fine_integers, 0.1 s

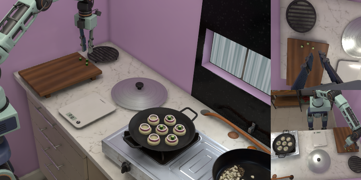R 618 273 157, -1 0 -100, 42 -91 0, 25. Base. Camera -231 -1235 1101, 50 65 -57, 80 -60 2
61781,27288,15677,-30669,-6721,146,2539,0,0,0

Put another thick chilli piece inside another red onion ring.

61949,28829,12340,-30606,-7013,39,2539,-5,9,0
